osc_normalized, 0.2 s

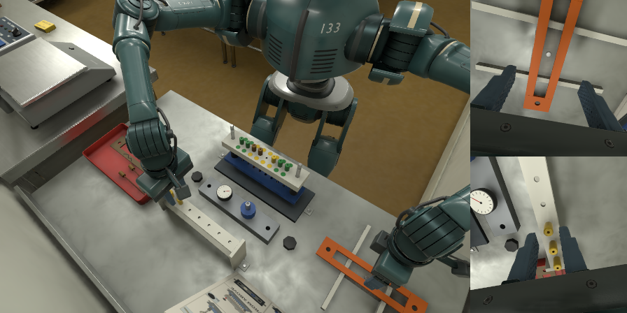R 553 -125 161, -1 0 -100, 98 -18 -1, 27. L 480 340 102, 1 -2 -100, 98 -19 1, 79. Base. Camera 741 172 730, -49 -32 -81, -47 88 -6

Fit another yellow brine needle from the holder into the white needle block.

[0.000, -0.003, -0.003, -0.003, 0.005, -0.005, 0.50, 0.000, 0.000, 0.000, 0.000, 0.000, 0.000, -0.43, 0.000, 0.000, 0.000]
